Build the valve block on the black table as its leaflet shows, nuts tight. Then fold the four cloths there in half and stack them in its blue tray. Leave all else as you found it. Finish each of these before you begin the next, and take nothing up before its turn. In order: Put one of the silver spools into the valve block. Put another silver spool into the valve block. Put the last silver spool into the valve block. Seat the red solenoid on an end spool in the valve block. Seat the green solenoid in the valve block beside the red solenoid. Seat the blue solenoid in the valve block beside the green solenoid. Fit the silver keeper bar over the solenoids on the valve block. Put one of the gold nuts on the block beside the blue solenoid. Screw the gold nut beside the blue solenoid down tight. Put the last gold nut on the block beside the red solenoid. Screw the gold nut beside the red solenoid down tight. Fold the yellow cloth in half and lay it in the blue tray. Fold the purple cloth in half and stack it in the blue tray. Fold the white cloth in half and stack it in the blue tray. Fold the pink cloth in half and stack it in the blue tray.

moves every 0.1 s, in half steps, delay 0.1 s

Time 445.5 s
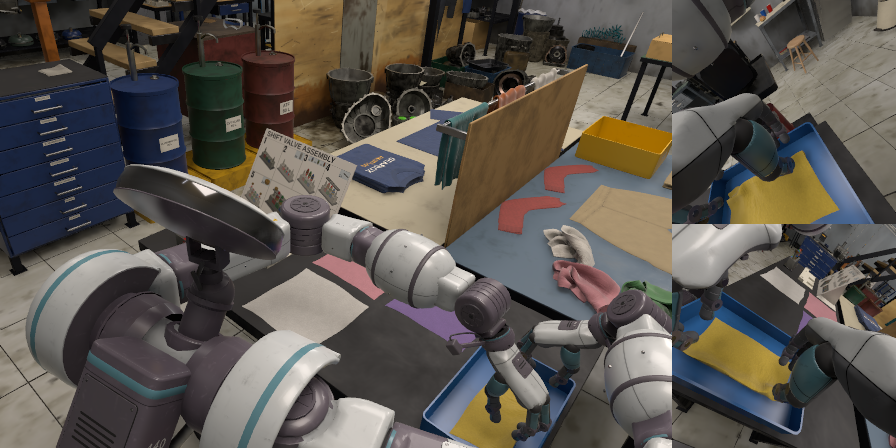C533 R624709439500600500423500564035t521530653i530585654m505586655e606656323 L596708405501600500424501565028t521466653i530418654m506418654e488657496

R476450518 L476446520e478452519
R481462516 L481460516e484446512
R489474510 L487472511e485454510
R495488505 L492488506e493476504
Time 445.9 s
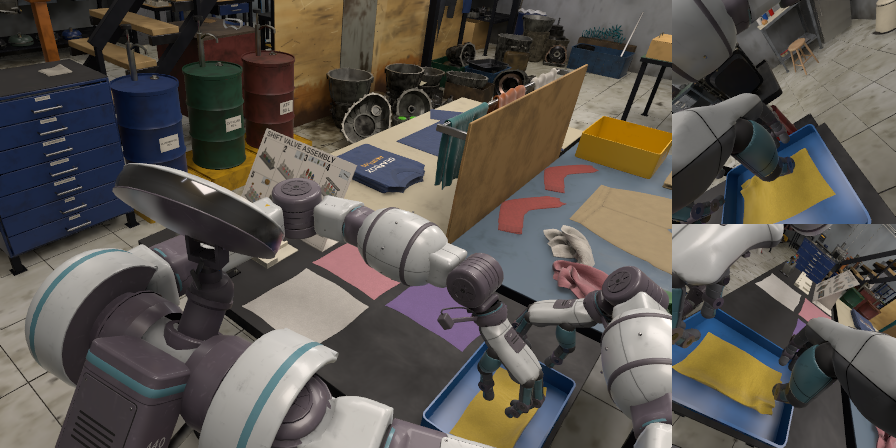C533 R620698442500600500423500564035t521530653i530585654m505586655e607654325 L591697409501600500424501565028t521466653i530418654m506418654e484648500

R499496502 Le498492501
R500500500
hold
hold
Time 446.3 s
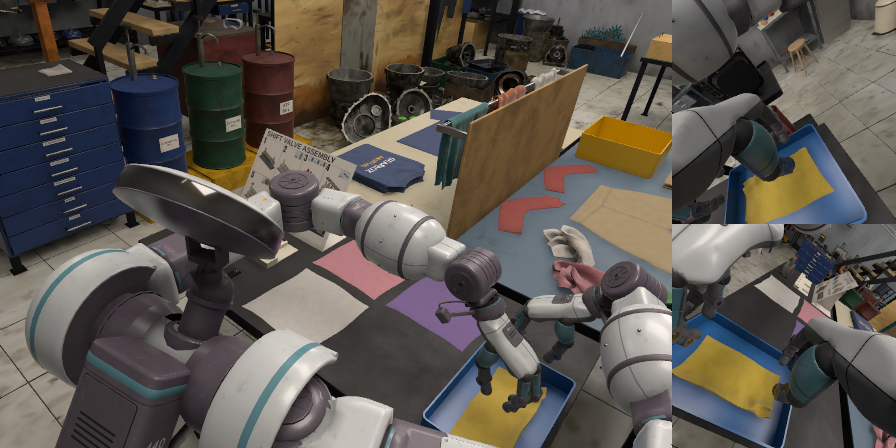C533 R619697443500600500423500564035t521530653i530585654m505586655e607654325 L590696410500600500424500565028t521466653i530418654m506418654e483645501

R498500506t500496501i500505501m500504500 L499500504t500504500i500495500m500496500
R498502514t500492501i500509501m500508500 L499500512t500508500i500492500m500492500
R497502528500502500500t500490500i500511500m500510499 L497502526t500511500i500489500m500490500
R496502538t500489500i500511500m500511500 L494502538t500511500i500489500m500489500
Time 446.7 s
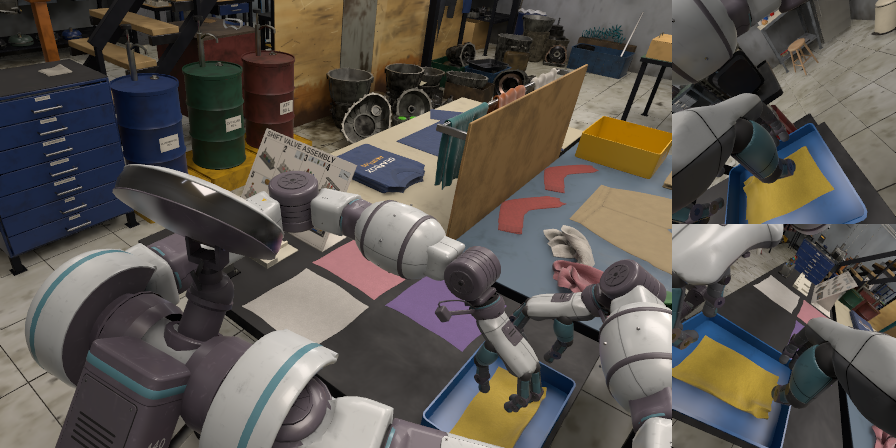C533 R619697445500600500424500564047t521525654i530592655m505592655e607653326 L590696411500600500424500565039t521471653i530412654m505412654e482645501

R492502552 L491504549t500511500i500489500m500489500
R492504560 L490504559
R490504570e511488559 L490506570e467512529
R490506576e512486563 L488506575500502500500e466506528
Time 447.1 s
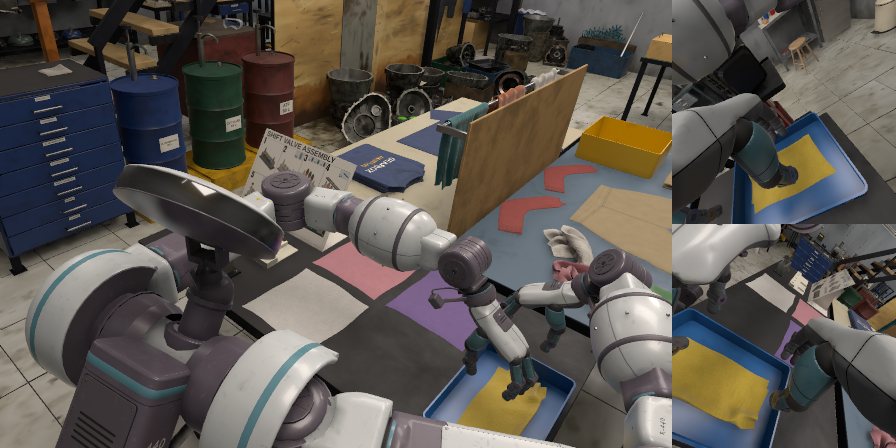C533 R618697455500600500424500565064t521516653i530600655m505601655e610653335 L588697422501600500424501565063t521483653i530400654m505400654e477648506

R488504582 L487506579e463512529
R489506586500502500500 L486506583e461514529
R489506588 L487508588e464520527
R488506590502502499500 L489506588e464516526
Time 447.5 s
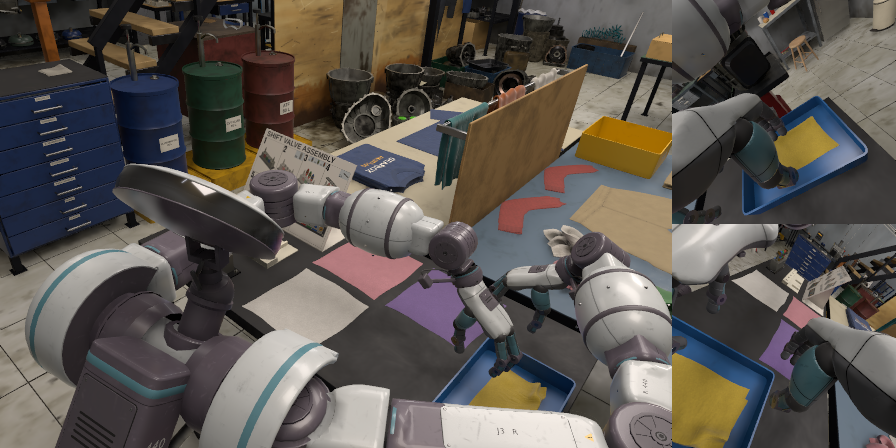C533 R616698472499600499424500565065t521516653i530601655m505601655e612651349 L586698438501600500425501566064t521484653i530400654m505399654e469651512

R489510588 L487510588501502502500
R489508588 L487506586
R490508584e496492578 L486506581
R489508580501502498500 L487508579500500500500
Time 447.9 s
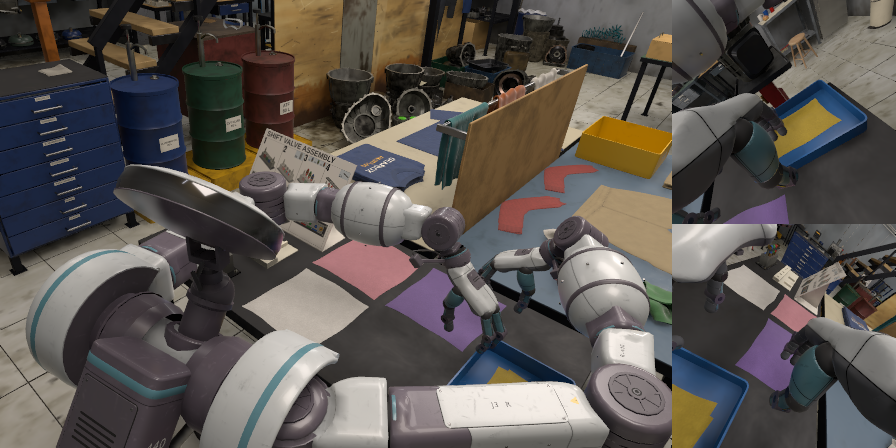C533 R614700490500600500425500566065t521516653i530601655m505601655e613650366 L583699456500600500426500567064t521484653i530400654m505399654e462654517

R490506574 L488510569
R490510568 L491512566e474510514
R492512562 L492512560
R493516558 L492514560
